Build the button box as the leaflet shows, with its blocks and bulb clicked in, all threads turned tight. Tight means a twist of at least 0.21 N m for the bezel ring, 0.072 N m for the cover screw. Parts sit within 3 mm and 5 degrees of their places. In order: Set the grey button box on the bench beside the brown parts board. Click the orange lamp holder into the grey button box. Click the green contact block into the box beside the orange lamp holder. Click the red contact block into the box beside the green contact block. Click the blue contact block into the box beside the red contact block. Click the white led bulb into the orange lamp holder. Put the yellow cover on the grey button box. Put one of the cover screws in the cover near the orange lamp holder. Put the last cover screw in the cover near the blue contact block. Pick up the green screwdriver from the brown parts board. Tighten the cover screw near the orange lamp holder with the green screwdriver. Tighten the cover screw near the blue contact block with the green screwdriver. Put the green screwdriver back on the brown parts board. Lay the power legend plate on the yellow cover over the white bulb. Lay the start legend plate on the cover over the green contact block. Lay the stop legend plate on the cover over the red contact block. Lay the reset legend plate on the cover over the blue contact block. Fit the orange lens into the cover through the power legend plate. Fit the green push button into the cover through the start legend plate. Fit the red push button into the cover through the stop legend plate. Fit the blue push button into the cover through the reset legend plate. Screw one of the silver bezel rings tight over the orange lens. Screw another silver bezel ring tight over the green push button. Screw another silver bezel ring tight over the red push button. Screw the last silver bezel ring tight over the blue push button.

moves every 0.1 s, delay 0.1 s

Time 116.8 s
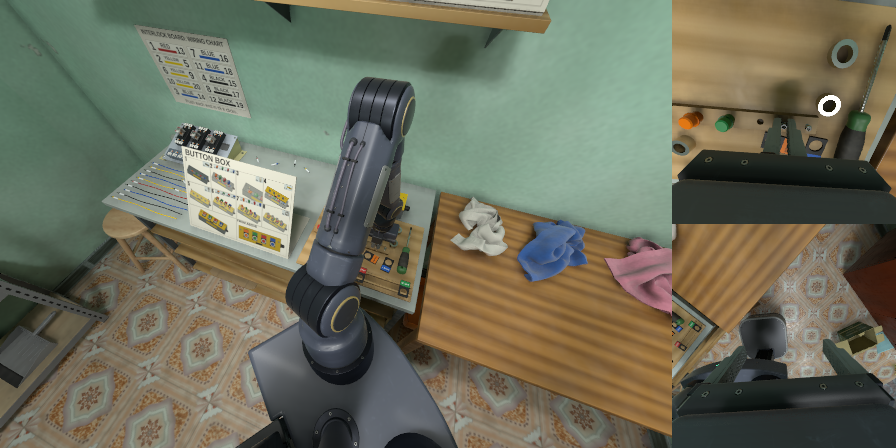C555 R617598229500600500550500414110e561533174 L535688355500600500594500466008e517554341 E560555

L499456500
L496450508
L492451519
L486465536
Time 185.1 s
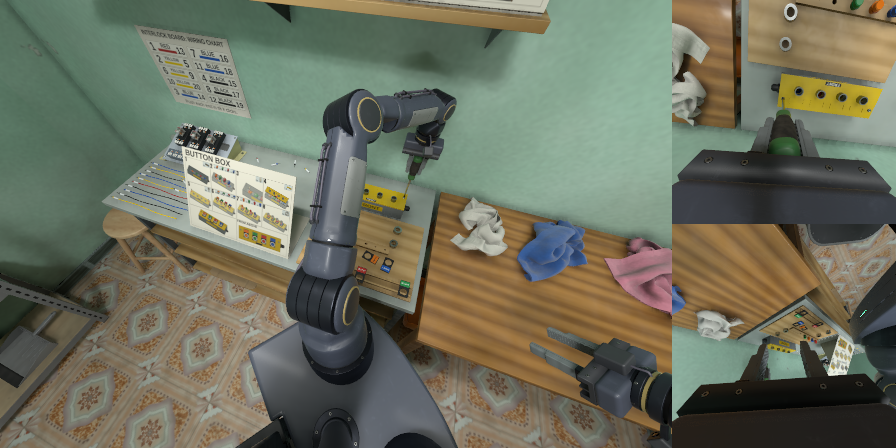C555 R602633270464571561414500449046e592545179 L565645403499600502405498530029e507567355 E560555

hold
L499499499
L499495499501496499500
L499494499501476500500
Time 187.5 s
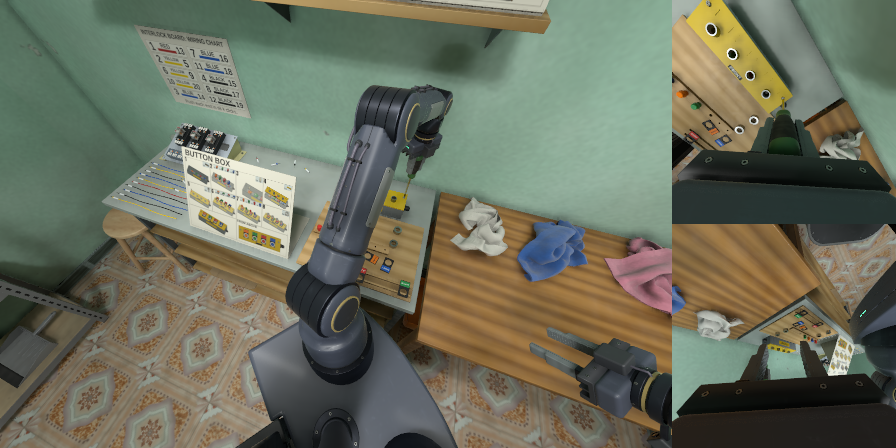C555 R602633270464571561414500449046e592545179 L565643403502600499582498557029e521558344 E560555

L499500499501444500500
L500503499501463500500
L500507499500489500500
L499506499500521500500
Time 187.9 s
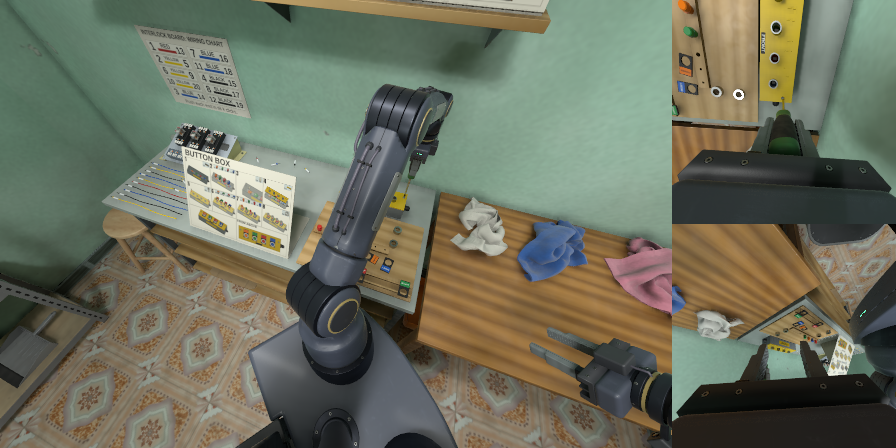C555 R602633270464571561414500449046e592545179 L565644403502600501533498595029e525557341 E560555

L499503500500545500500
L499503500500559500500
L499503500500562500500
L499503499500562500500
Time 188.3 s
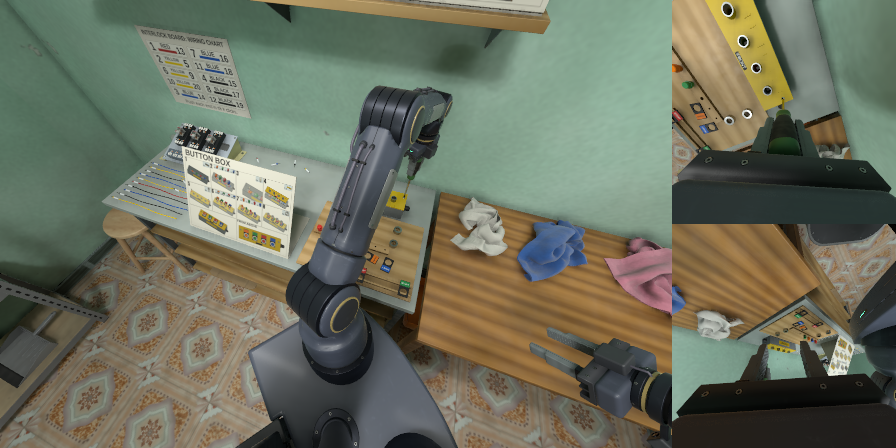C555 R602633270464571561414500449046e592545179 L566645403502600499581499558029e523559343 E560555

L499503499500562500500
L499503500500561499500
L499503500500561499500
L499503500500562500500
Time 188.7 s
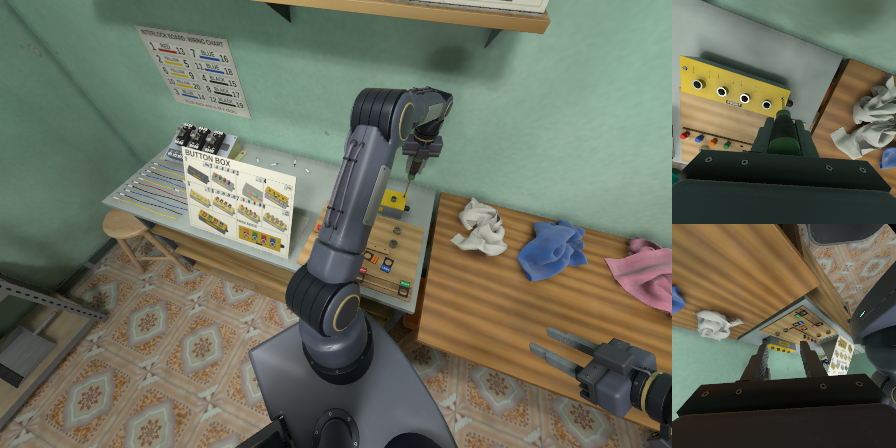C555 R602633270464571561414500449046e592545179 L566645403501600498597498477029e519560346 E560555

L499503499500562500500
L499503500500563499500
L499503500500561499500
L499503500500562500500e491507508
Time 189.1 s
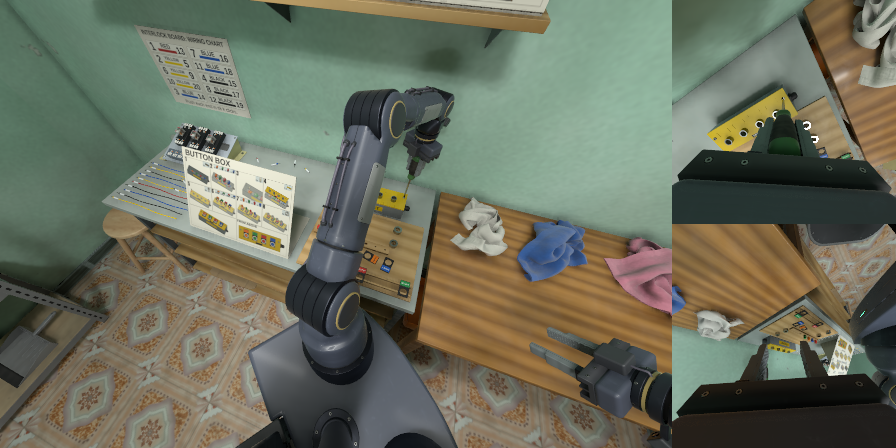C555 R602633270464571561414500449046e592545179 L565645403499600497545498411029e517562349 E560555

L499503499501561500500
L499504500500562499500
L499504500500561499500
L499504500500561500500
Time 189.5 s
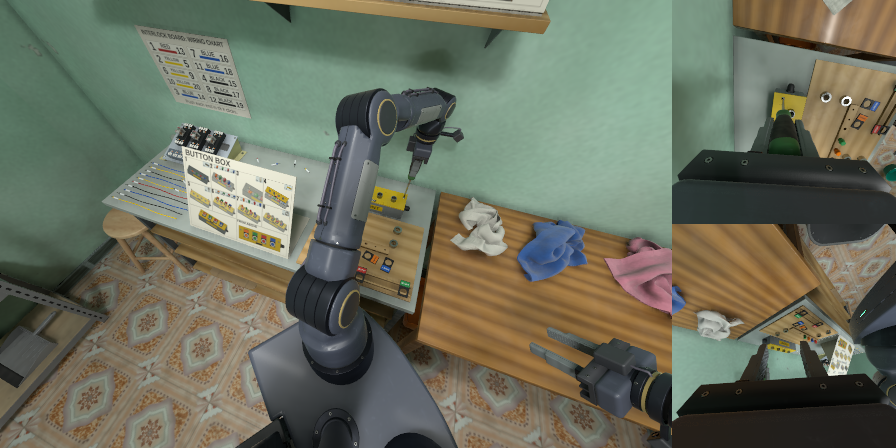C555 R602633270464571561414500449046e592545179 L566645404498600499463498407029e513564351 E560555

L499504500500562500500
L499504500500563500500
L499504500500561499500
L499504500500561499500
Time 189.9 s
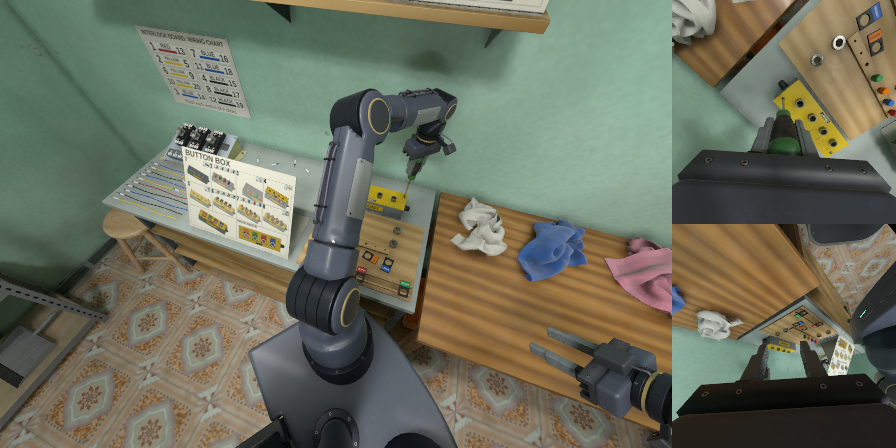C555 R602633270464571561414500449046e592545179 L566645404497600501405498468029e511565353 E560555

L499504500500558499500
L499504500500538500500
hold
hold
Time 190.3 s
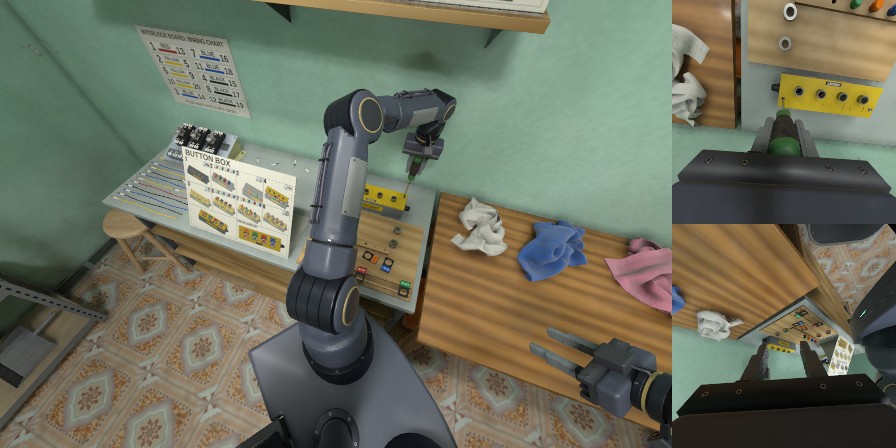C555 R602633270464571561414500449046e592545179 L566645404499600502405498531029e508566354 E560555

hold
L499499499
L499495499501497499500
L499494499501477499500
L499495499501455499500
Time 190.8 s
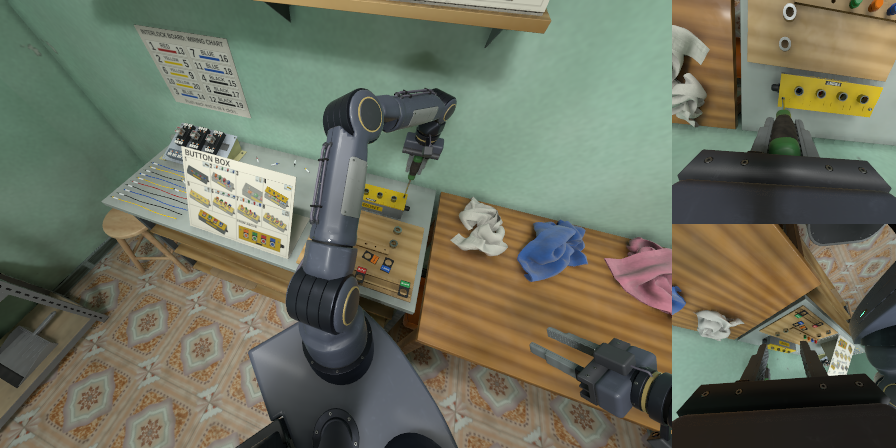C555 R602633270464571561414500449046e592545179 L565644403499600502404498527029e507566354 E560555

L499498499500443500500e508499498
L500499499500439500500
L499499499500439500500
L499498499500440500500
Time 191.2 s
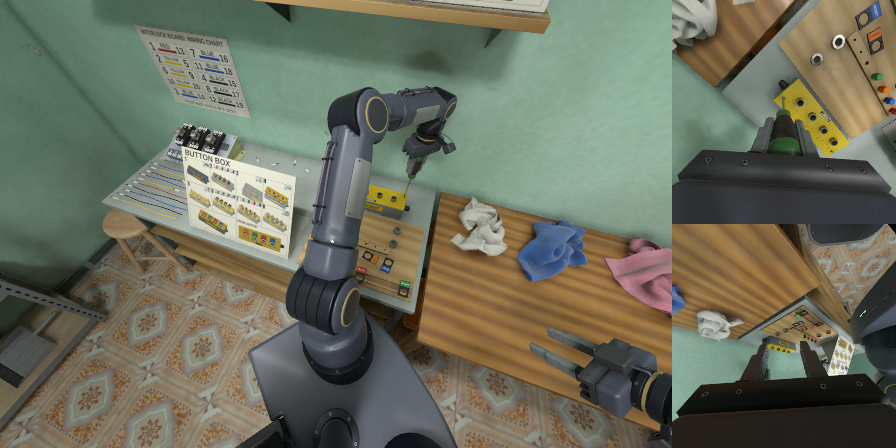C555 R602633270464571561414500449046e592545179 L565644403498600501413499450029e510565352 E560555

L499498499500439500500
L500499499500440500500
L500499499500440500500
L500499499500441500500
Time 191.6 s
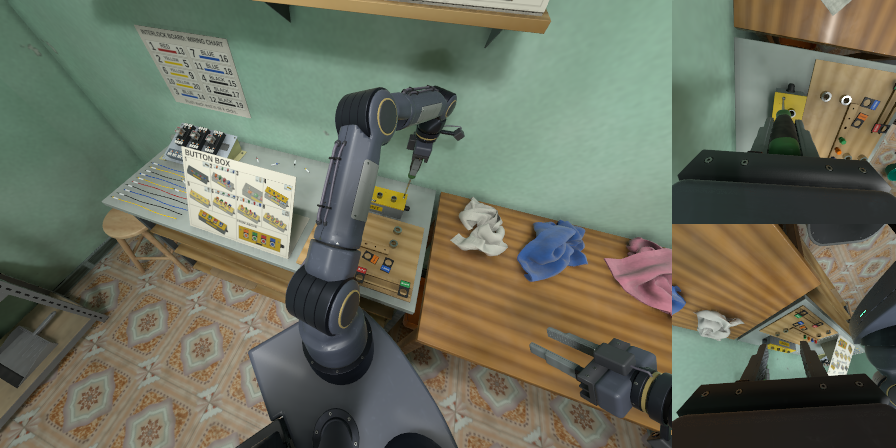C555 R602633270464571561414500449046e592545179 L565643403498600499482499402029e513563350 E560555

L499499498500440500500
L499499499500439500500
L500499499500440500500
L500499499500441500500
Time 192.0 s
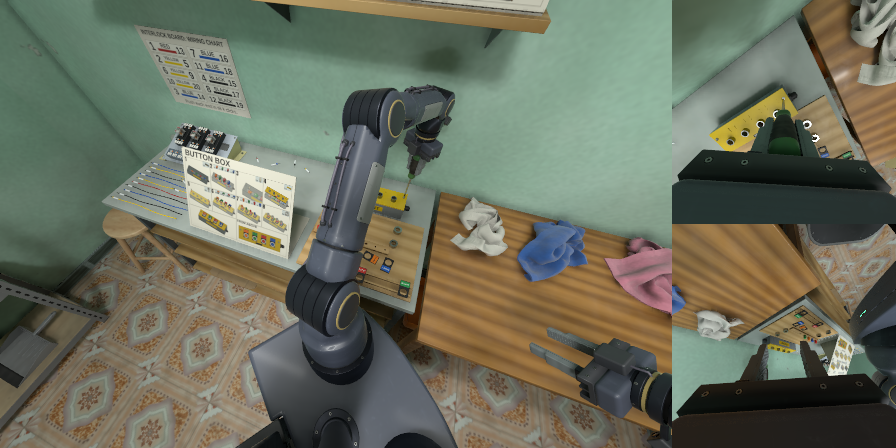C555 R602633270464571561414500449046e592545179 L565644403500600498562498422029e516561348 E560555

L499499499500440500500e504497496
L499498499501439500500
L499499499501439500500
L500499499500441500500
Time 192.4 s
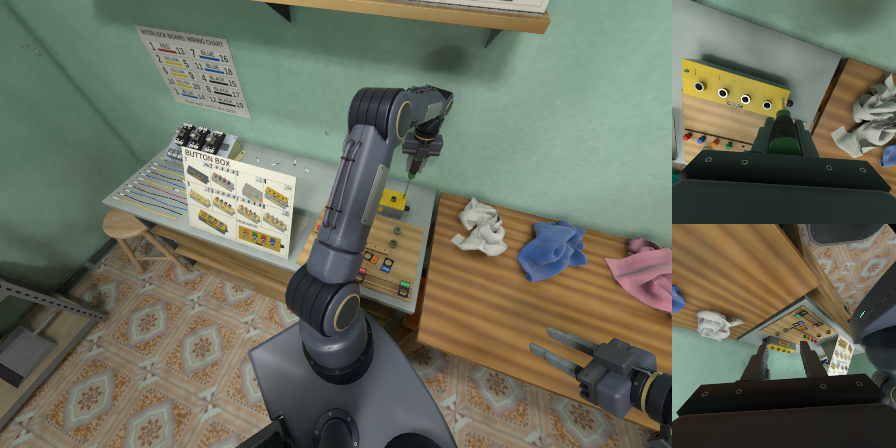C555 R602633270464571561414500449046e592545179 L566644403501600499600499495029e518560346 E560555

L499499500500440499500
L499498499500440499500
L499498499500440500500
L500499499500443500500
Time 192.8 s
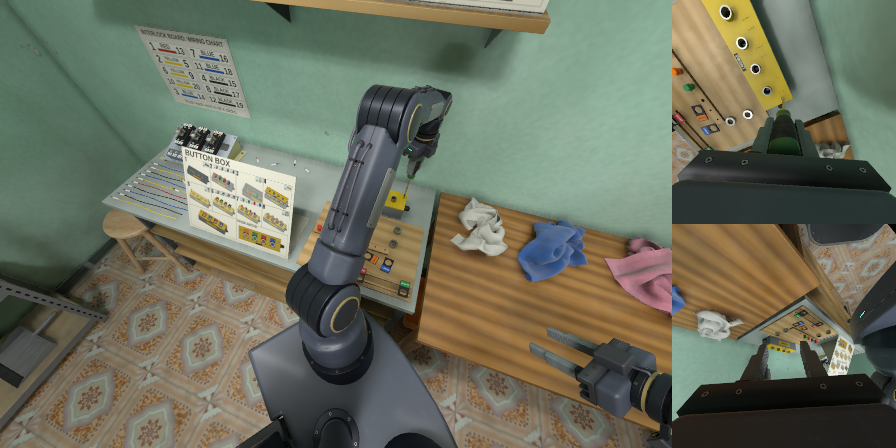C555 R602633270464571561414500449046e592545179 L565644403503600500569498573029e521558343 E560555

L500504499500464500500
L499507499500490500500
L499506499500521500500
L500504499501545500500
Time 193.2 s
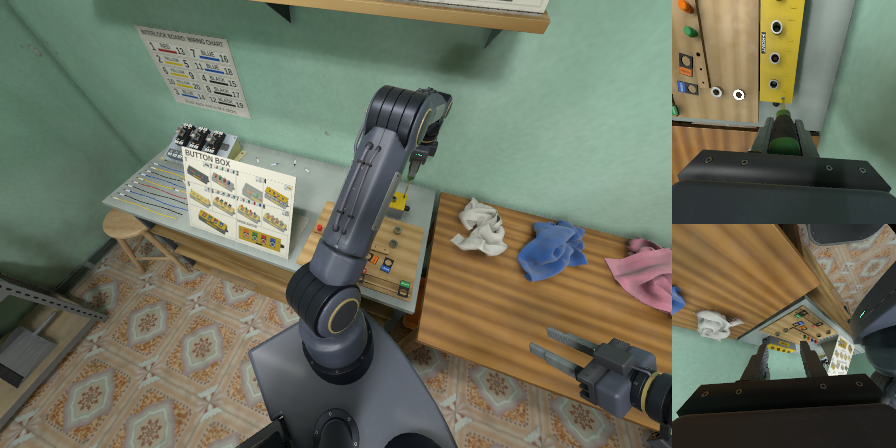C555 R602633270464571561414500449046e592545179 L566645403502600501534499594029e525558341 E560555

L499504499500558500500
L499504500500562500500
L499504500500562499500
L499504500500562499500
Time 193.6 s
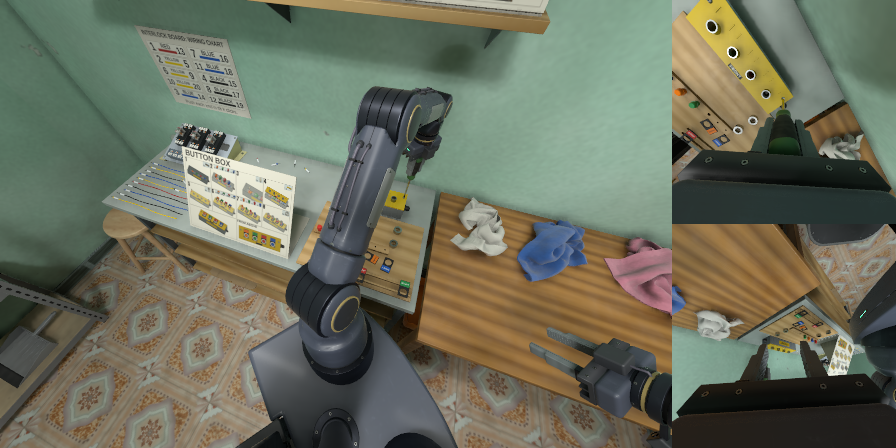C555 R602633270464571561414500449046e592545179 L566645403502600499592499540029e522559344 E560555

L499504500500563499500
L499504500500561500500
L499504499501562500500
L499504499501561499500e490506509
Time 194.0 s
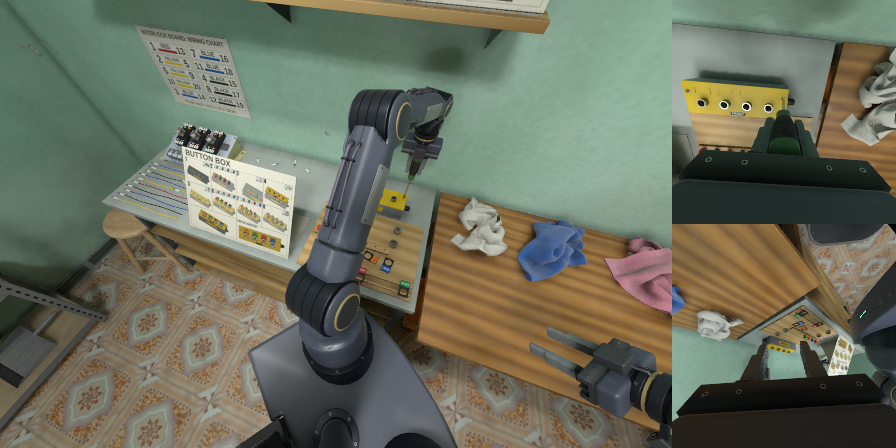C555 R602633270464571561414500449046e592545179 L566645403500600497590499456029e519561347 E560555

L499504500500562499500
L499504501500561500500
L499504500500562500500
L499504500500561499500
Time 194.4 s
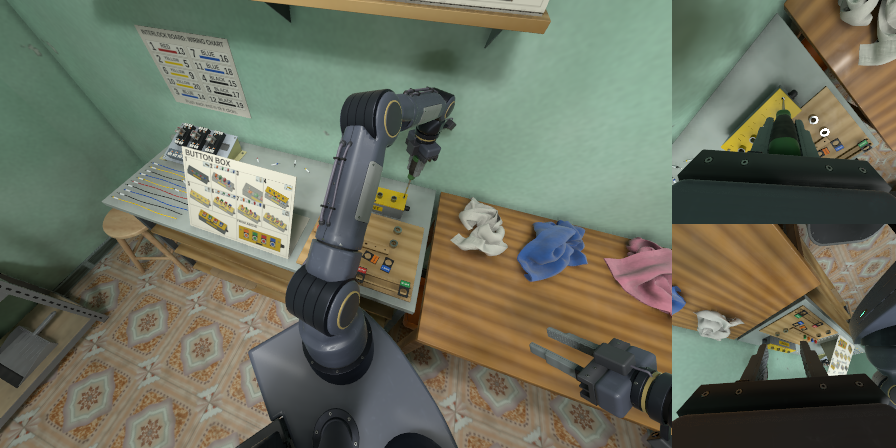C555 R602633270464571561414500449046e592545179 L566645403498600498526498403029e515563350 E560555

L499504500500562499500
L499504500500561499500
L499504500500561499500
L499504500500561499500
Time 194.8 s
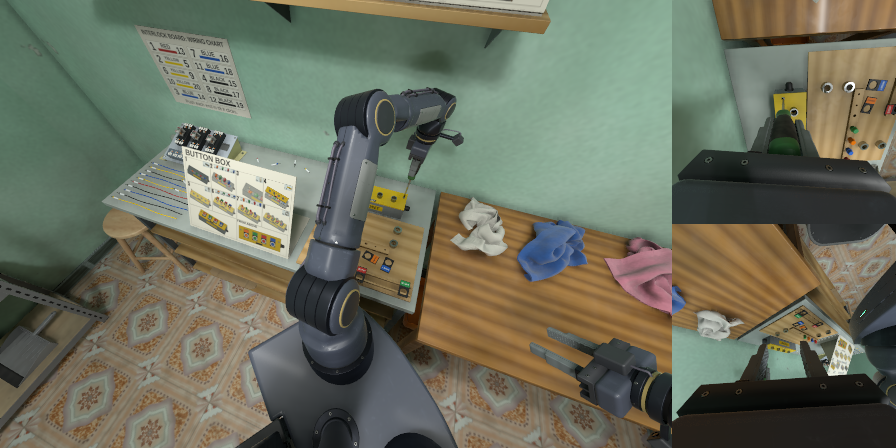C555 R602633270464571561414500449046e592545179 L566645404498600499444498417029e513564352 E560555

L500504499501562500500
L500504499501561500500
L499504500500562499500
L499504501499558499500e488508507
